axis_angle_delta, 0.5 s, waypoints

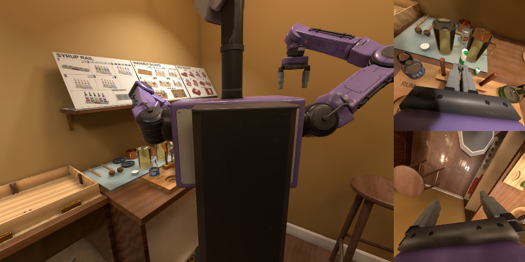R 379 -313 424, 0 0 -100, 0 100 0, 94. L 401 269 112, 38 78 -50, 89 -45 0, 10. Base. Camera -479 62 428, 97 8 -23, 7 -100 -4

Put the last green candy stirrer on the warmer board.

right position: 0.0 0.0 0.0
left position: 0.0 0.0 -0.7; rotation: 0.69 0.72 0.04 0.5; gripper: 0.0
base: 0.0 0.0 0.0
